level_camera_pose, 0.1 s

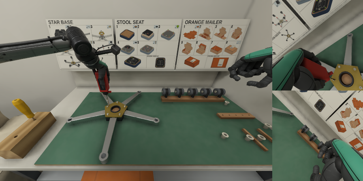R 359 148 271, 0 100 0, -21 0 98, 11, tips 17 29 107, 18 65 107, 6 44 74, -10 40 66, -22 39 60. L -156 219 403, 0 100 -1, 5 -1 -100, 36, tips 13 -21 124, 23 -71 125, 5 -73 125, -13 -74 122, -28 -69 109. Base. Head 0 20. Camera 432, 0 54 84, 100 0 0
R590537318500600500479500598011t500500500i500500500m500500500r500500500l500500500 L461555351500600499505499400036t500500500i500500500m500500500r500500500l500500500 B500500500 E500500

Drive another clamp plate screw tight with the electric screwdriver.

R590537317500600500479500598011t500499500l501501500 L468552346501600500491500400020t507457482i498524492m500514495r500507498
